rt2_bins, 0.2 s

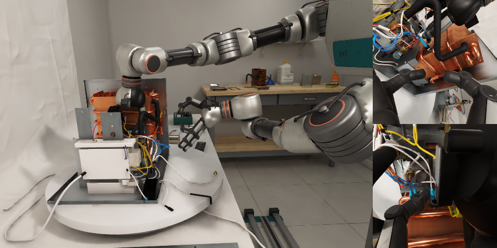R 774 -189 252, 13 -13 -98, 99 -3 13, 11, tips 0 -16 145, 23 78 145, 0 12 146, -23 78 145. L 612 -193 279, 94 -28 -20, 0 -59 81, 27, tips 0 23 129, 23 -102 130, 0 -22 131, -23 -102 129. Base. Camera 662 614 475, -9 -96 -26, -99 10 -3

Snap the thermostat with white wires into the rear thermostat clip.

0 128 128 127 124 128 128 255 128 128 128 128 128 128 128 128 128 128 128 128 128 128 128 128 128 128 200 128 128 128 128 128 128 128 128 128 128 128 128 128 128 128
